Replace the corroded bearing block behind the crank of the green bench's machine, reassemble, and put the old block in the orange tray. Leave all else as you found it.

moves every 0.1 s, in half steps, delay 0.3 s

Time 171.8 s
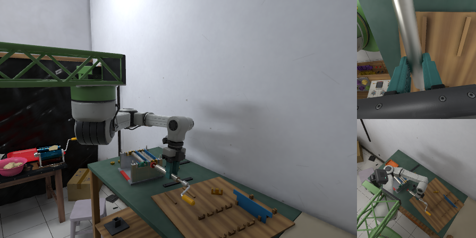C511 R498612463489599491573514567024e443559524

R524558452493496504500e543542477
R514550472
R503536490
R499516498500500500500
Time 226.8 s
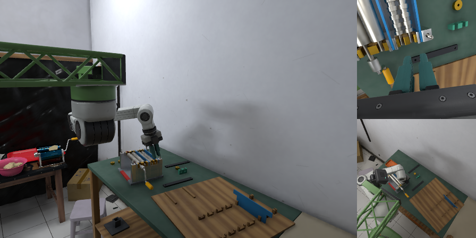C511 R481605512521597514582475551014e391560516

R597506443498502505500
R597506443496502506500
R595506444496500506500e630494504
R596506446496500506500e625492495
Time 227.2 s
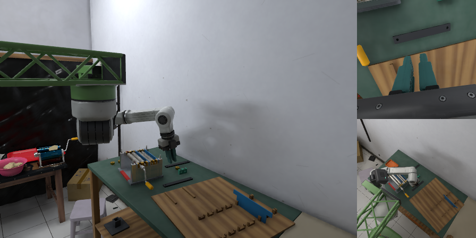C511 R501607500517598511583480551014e419560524

R596506446496500506500
R596506446496502506500
R596508446496502506500
R596508446496500506500
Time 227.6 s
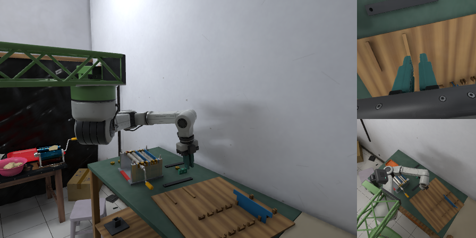C511 R522608488512599508584486552014e447559523

R596506446498500505500e605494455
R596506448498500505500e603490448
R596506448496500506500e598494441
R597508450496502506500e595494433
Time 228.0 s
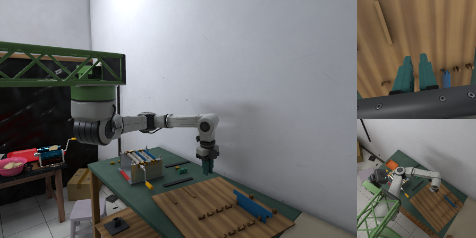C511 R543610477507600504585492552014e471559515

R593508451496502506500
R574510462
R550514474499500503500
R524510490
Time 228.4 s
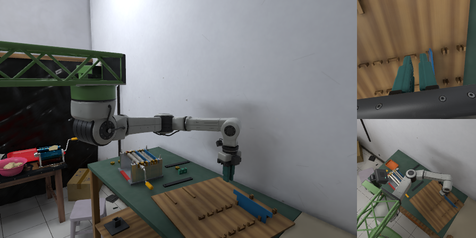C511 R564612465502600501586498551014e492558501

R508502497
R501498502
hold
R501500497
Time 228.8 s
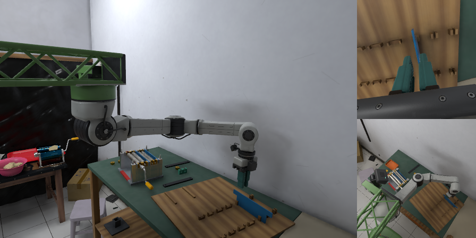C511 R573614461499600500586501551014e498558494

R507504485
R517508469
R528514452499500498500
R532520447
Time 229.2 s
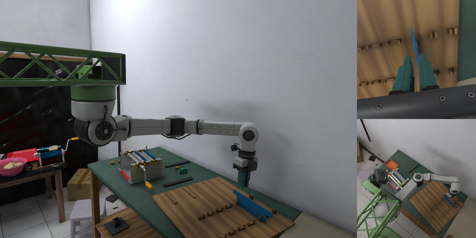C511 R573614460500600500586500551014e499559493

R520528461
R509534482
R503532497e501510496
R500526500
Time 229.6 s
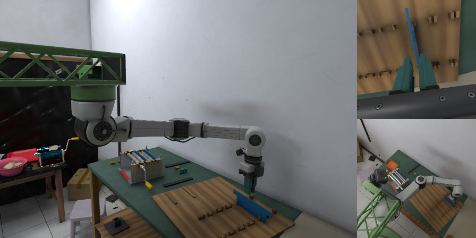C511 R579617450500600500586500551014e505561486

R498514501
hold
hold
R500500500500500500486
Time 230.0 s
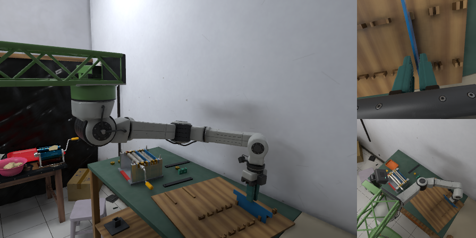C511 R579624450500600500586500551014e505563485

hold
hold
hold
hold
hold
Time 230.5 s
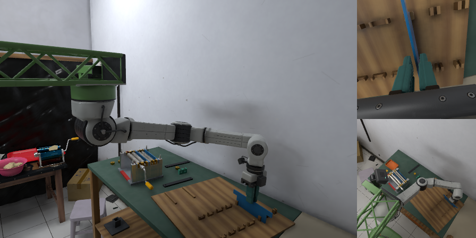C511 R579624450501600500586500551006e505563485

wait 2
R500480500
R495460504
R474448515
R445448530
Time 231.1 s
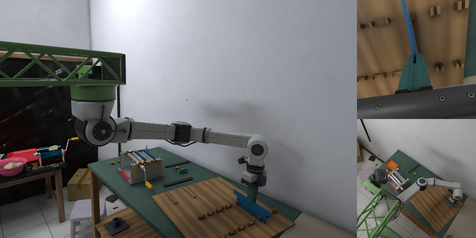C511 R579624450500600500586500551003e505563485

R421458542e439486574
R407470549e427490578
R400478554e420500574
R400478554e412500570
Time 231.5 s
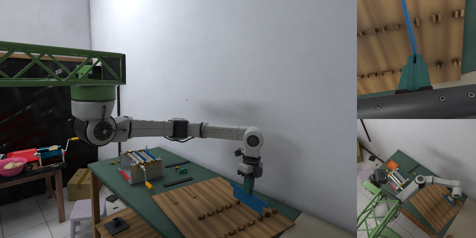C511 R572614454501600500586499551003e497559496

R401478555e413498562
R401478555e408498557
R400478554499498503500e404496552
R400476554
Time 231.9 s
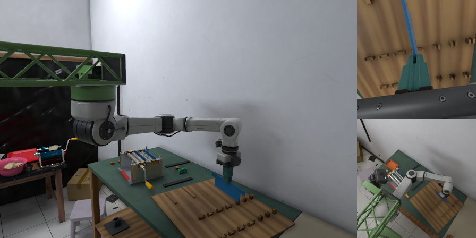C511 R551609465501600500586499551003e479559511

R401476555e397490540
R400478554500500500500e390466536
R400478554e385462529
R400478554
